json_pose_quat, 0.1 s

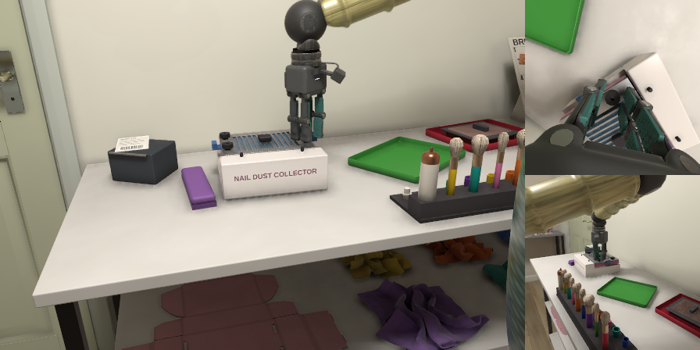R 736 -51 109, 0 0 -100, -30 95 0, 32. Base. Camera -53 512 387, 81 -46 -37, -50 -86 -4
{"arm": {"position": [0.736, -0.051, 0.109], "rotation": [0.001, 0.154, -0.988, 0.002], "gripper": 0.032}, "base": [0.000, 0.000, 0.000]}

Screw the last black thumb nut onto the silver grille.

{"arm": {"position": [0.736, -0.050, 0.108], "rotation": [0.004, 0.348, -0.938, -0.001]}}
